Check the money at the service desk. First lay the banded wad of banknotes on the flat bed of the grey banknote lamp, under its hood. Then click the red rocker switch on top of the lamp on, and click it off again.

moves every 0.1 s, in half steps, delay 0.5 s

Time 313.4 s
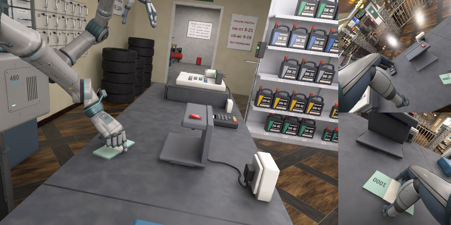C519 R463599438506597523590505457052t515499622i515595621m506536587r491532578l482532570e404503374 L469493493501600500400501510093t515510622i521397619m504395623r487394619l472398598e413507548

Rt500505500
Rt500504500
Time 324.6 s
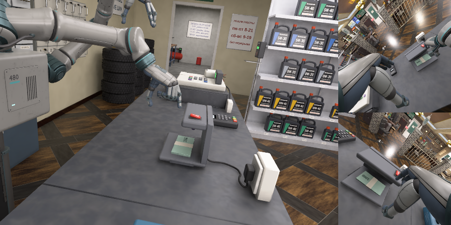C519 R505553434509600503599492485052t515499622i515595620m506536587r491531579l482532570e409506378 L469493493501600500401501510093t515510622i521397619m504395623r487394619l472398598e413507548

R500500500
hold
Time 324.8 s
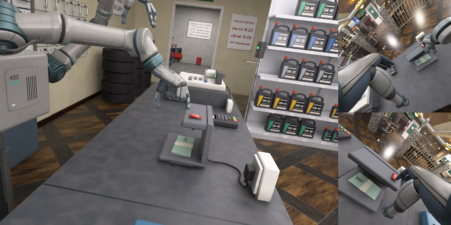C519 R512555432510600499599490486052t515499622i515595620m506536587r491531579l482532570e413509383 L469493493501600500400501510093t515510622i521397619m504395623r487394619l472398598e413507548

hold
hold
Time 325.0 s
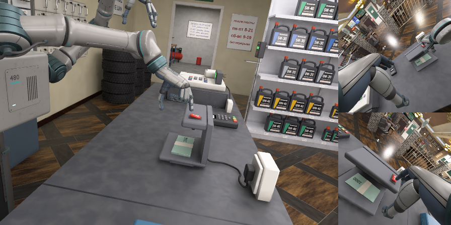C519 R513555432510600499599490486052t515499622i515595620m506536587r491531579l482532570e413510383 L469493493501600500401501510093t515510622i521397619m504395623r487394619l472398598e413507548

hold
hold
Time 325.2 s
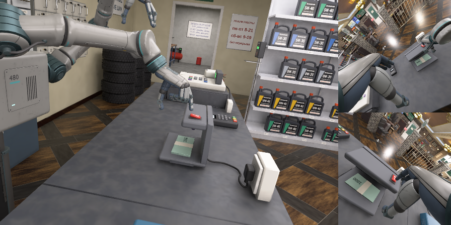C519 R512555432510599499598490486052t515499622i515595620m506536587r491531579l482532570e413510383 L469493493501600500401501510093t515510622i521397619m504395623r487394619l472398598e413507548

hold
hold
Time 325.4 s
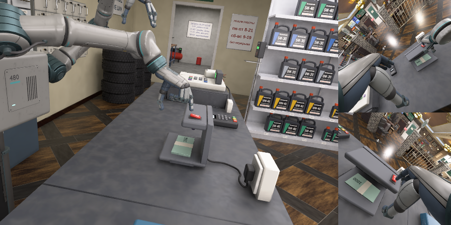C519 R513555432510599499598490486052t515499622i515595620m506536587r491531579l482532570e413510383 L469493493501600500401501510093t515510622i521397619m504395623r487394619l472398598e413507548

hold
hold
hold
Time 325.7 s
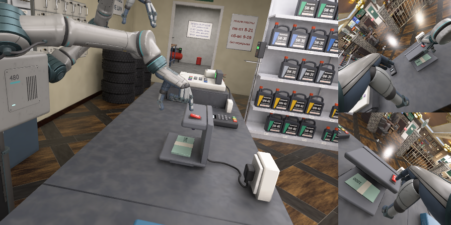C519 R513555432510599499598490486052t515499622i515595620m506536587r491531579l482532570e413510383 L469493493501600500401501510093t515510622i521397619m504395623r487394619l472398598e413507548

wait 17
R502512500
R502524500
R502532500e507512495
R500532500e507514495
R500526500
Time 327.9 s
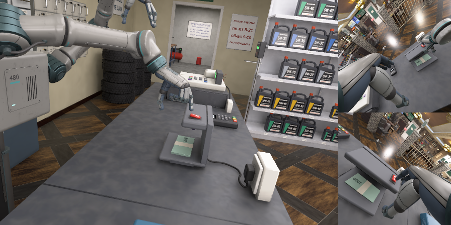C519 R513555432510599499598490486052t515499622i515595620m506536587r491531579l482532570e413510383 L469493493501600500401501510093t515510622i521397619m504395623r487394619l472398598e413507548

hold
hold
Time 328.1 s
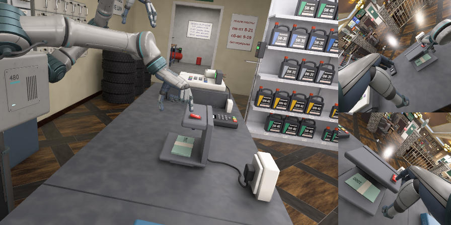C519 R513557432510599499598489486052t515499622i515595620m506536587r491531579l482532570e413510383 L469493493501600500401501510093t515510622i521397619m504395623r487394619l472398598e413507548

Ri501497501
Ri501497501
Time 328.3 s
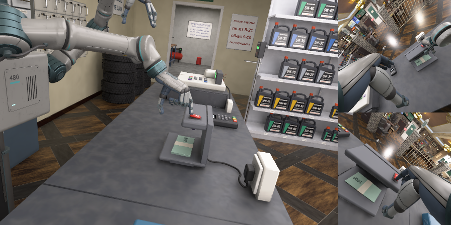C519 R513559432511599499598489486052t515499622i515595620m506536587r491531579l482532570e414511383 L469493493501600500401501510093t515510622i521397619m504395623r487394619l472398598e413507548

hold
Ri501495501
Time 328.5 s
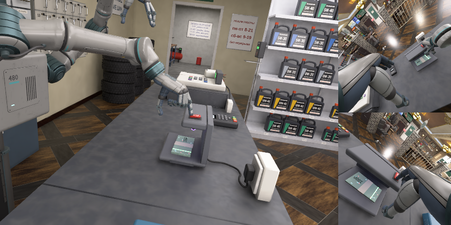C519 R512559432513599499598487486053t515499622i515598620m506536587r491531579l482532570e414511382 L468493493501600500401501510093t515510622i521397619m504395623r487394619l472398598e413507548

Ri502493501
Ri502492502
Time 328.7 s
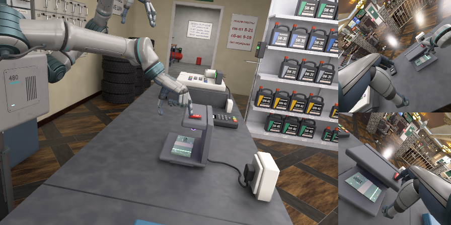C519 R513559432513599499598487486052t515499622i515597620m506536587r491531579l482532570e413511382 L468493493501600500401501510093t515510622i521397619m504395623r487394619l472398598e413507548

Ri502490502
Ri502489502
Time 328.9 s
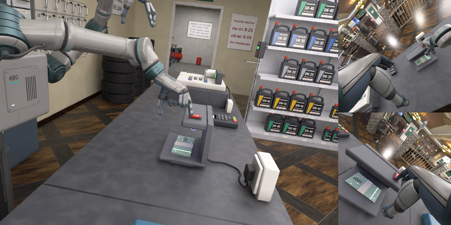C519 R513559432513599499598487486052t515499622i515597620m506536587r491531579l482532570e413511382 L468493493501600500401501510093t515510622i521397619m504395623r487394619l472398598e413507548

Ri501487502
Ri501486502
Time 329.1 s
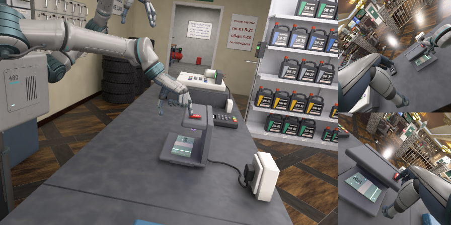C519 R513559432513599499598487486052t515499622i515596620m506536587r491531579l482532570e413511382 L468493493501600500401501510093t515510622i521397619m504395623r487394619l472398598e413507548

hold
R500514500
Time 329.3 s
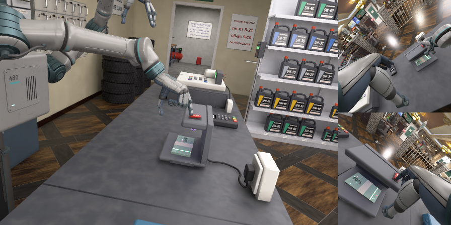C519 R513559432513599499598487486052t515499622i515596620m506536587r491531579l482532570e413511382 L468493493501600500401501510093t515510622i521397619m504395623r487394619l472398598e413507548

R500496500
R508482499
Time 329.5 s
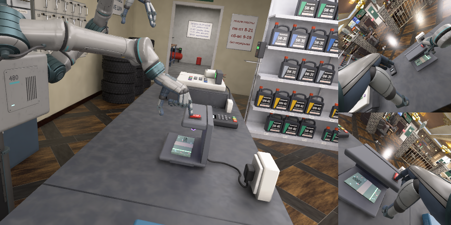C519 R513559432513599499598486486052t515499622i516595621m506536587r491531579l482532570e413511382 L469493493501600500401501510093t515510622i521397619m504395623r487394619l472398598e413507548

R527480496
R533490495i499509499
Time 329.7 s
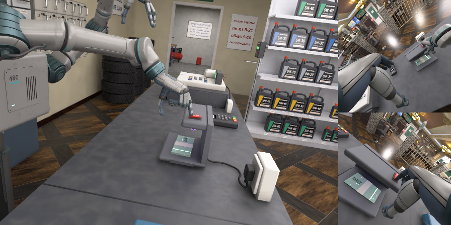C519 R513559432514599499598486486051t515499622i515594621m506536587r491531579l482532570e413511382 L469493493501600500401501510093t515510622i521397619m504395623r487394619l472398598e413507548

R523506497i499513499
R512520500
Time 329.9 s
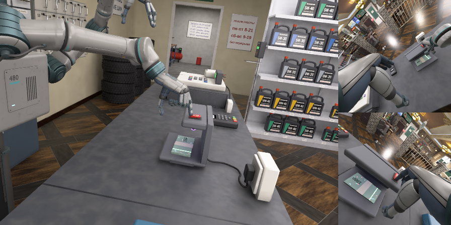C519 R513559432513599499598487486050t515499622i516592621m506536587r491531579l482532570e413511382 L469493493501600500401501510093t515510622i521397619m504395623r487394619l472398598e413507548

R504528501i500506499
R500528500
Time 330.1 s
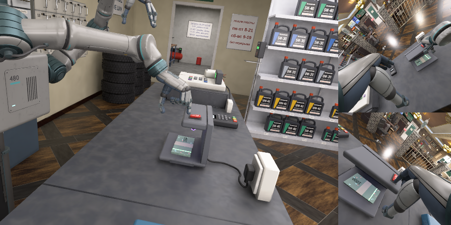C519 R516556431511599499598489486045t515499622i516582623m506536587r491531579l482532570e414512384 L469493493501600500401501510093t515510622i521397619m504395623r487394619l472398598e413507548

hold
R502520498
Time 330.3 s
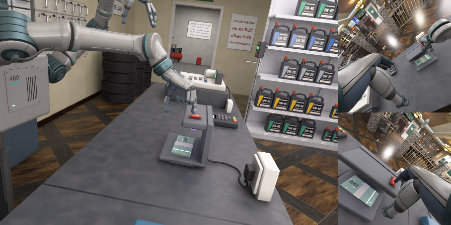C519 R518557431510599499599490486049t515499622i516590622m506536587r491531579l482532570e416513386 L469493493501600500401501510093t515510622i521397619m504395623r487394619l472398598e413507548

hold
hold
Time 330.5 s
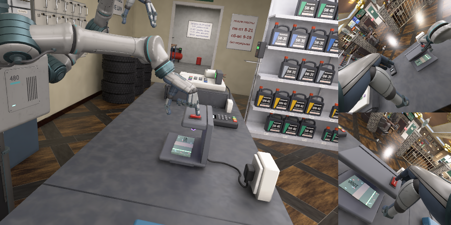C519 R519558431511599499598489486051t515499622i515593621m506536587r491531579l482532570e416514386 L469493493501600500401501510093t515510622i521397619m504395623r487394619l472398598e413507548

R504498499t500491500i501506498e506508501
R500476498i501508498e502500502
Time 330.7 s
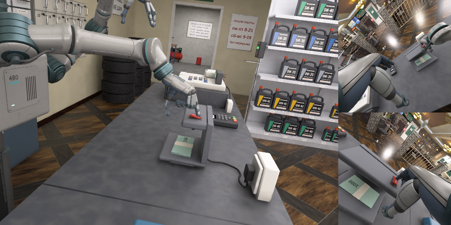C519 R518559431512599499598488486053t515499622i515597620m506536587r491531579l482532570e416514386 L468493493501600500401501510093t515510622i521397619m504395623r487394619l472398598e413507548

R478458501i501508497e485480492
R446448508i500502499e469462479
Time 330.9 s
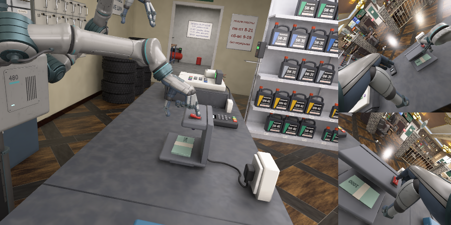C519 R518559431513599499598487486053t515499622i515597620m506536587r491531579l482532570e416514386 L468493493501600500401501510093t515510622i521397619m504395623r487394619l472398598e413507548

R422450511e458454470
R413460512e454454469
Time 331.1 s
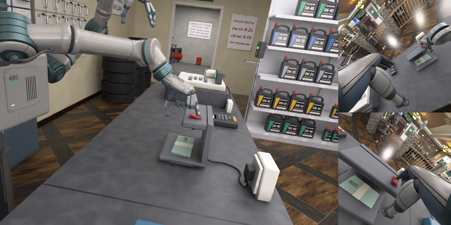C519 R518559431512599498598488486055t515497622i515598620m506536587r491531579l482532570e416514386 L468493493501600500401501510093t515510622i521397619m504395623r487394619l472398598e413507548

R411472511e450456468
R415480512e449462472
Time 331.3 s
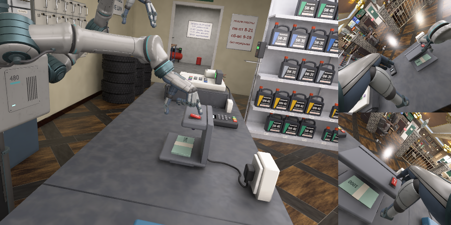C519 R517555431511599499598489486065t515490622i516604618m506536587r491531579l482532570e415512385 L470494493500600500400500510093t515510622i521397619m504395623r487394619l472398598e413507548

R424484511e457470478
R434488509e464478483
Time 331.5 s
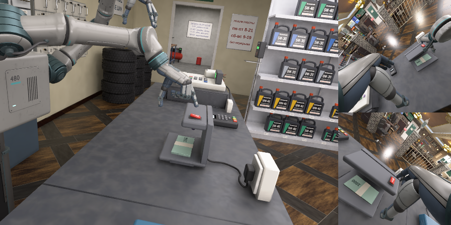C519 R509550433511599499598489486065t515490622i516604618m506536587r491531579l482532570e410507382 L469493493501600500401501510093t515510622i521397619m504395623r487394619l472398598e413507548

R461494506
R488500502
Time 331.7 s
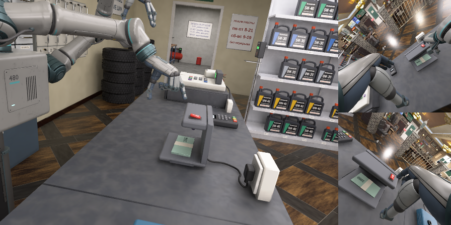C519 R499546434511599499598489486065t515490622i516604618m506536587r491531579l482532570e405502378 L469493493501600500401501510093t515510622i521397619m504395623r487394619l472398598e413507548

hold
hold
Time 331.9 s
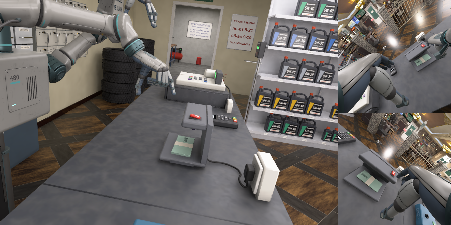C519 R491544435511599499598489486065t515490622i516604618m506536587r491531579l482532570e400499375 L469493493501600500401501510093t515510622i521397619m504395623r487394619l472398598e413507548

hold
hold
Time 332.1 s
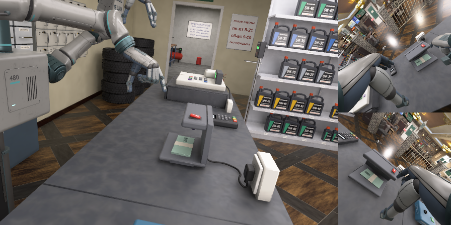C519 R486544436511599499598489486065t515490622i516604618m506536587r491531579l482532570e398498375 L469493493501600500401501510093t515510622i521397619m504395623r487394619l472398598e413507548

hold
hold
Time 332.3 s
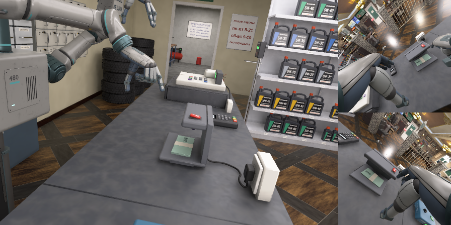C519 R486544436511599499598489486065t515490622i516604618m506536587r491531579l482532570e397497374 L469493493501600500401501510093t515510622i521397619m504395623r487394619l472398598e413507548

hold
R500500500
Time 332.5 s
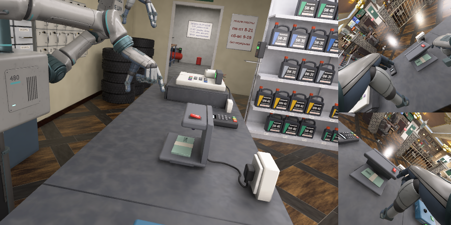C519 R486544436510599499598490486065t515490622i516604618m506536587r491531579l482532570e397497374 L469493493501600500401501510093t515510622i521397619m504395623r487394619l472398598e413507548

hold
hold
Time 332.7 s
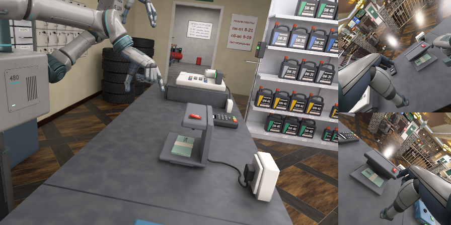C519 R486544436510599499598489486065t515490622i516604618m506536587r491531579l482532570e397497374 L469493493501600500401501510093t515510622i521397619m504395623r487394619l472398598e413507548

hold
hold
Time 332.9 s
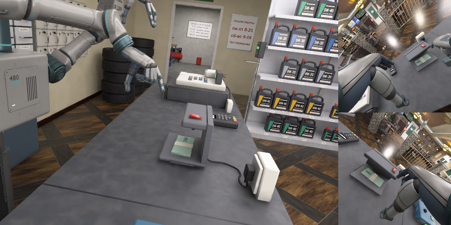C519 R486544436510599499598490486065t515490622i516604618m506536587r491531579l482532570e397497374 L469493493501600500401501510093t515510622i521397619m504395623r487394619l472398598e413507548

hold
hold
hold
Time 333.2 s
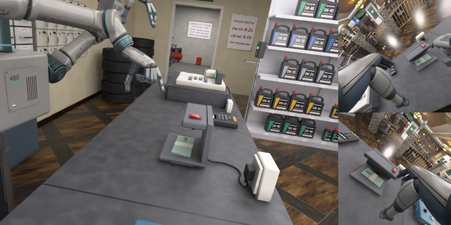C519 R486544436510599499598490486065t515490622i516604618m506536587r491531579l482532570e397497374 L469493493501600500401501510093t515510622i521397619m504395623r487394619l472398598e413507548

hold
hold
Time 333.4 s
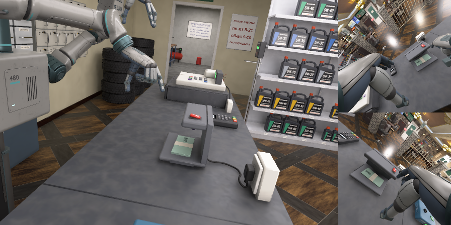C519 R486544436510599499598490486065t515490622i516604618m506536587r491531579l482532570e397497374 L469493493501600500401501510093t515510622i521397619m504395623r487394619l472398598e413507548

hold
hold
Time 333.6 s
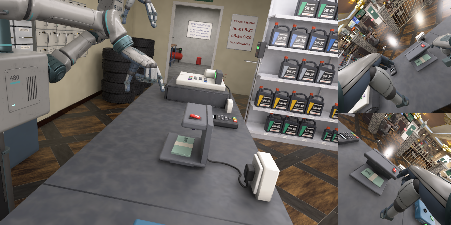C519 R486544436510599499598490486065t515490622i516604618m506536587r491531579l482532570e397497374 L469493493501600500401501510093t515510622i521397619m504395623r487394619l472398598e413507548

hold
hold
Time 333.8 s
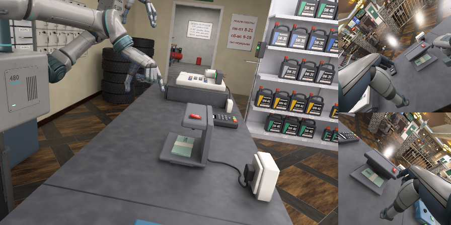C519 R486544436510599499598490486065t515490622i516604618m506536587r491531579l482532570e397497374 L469493493501600500401501510093t515510622i521397619m504395623r487394619l472398598e413507548

done
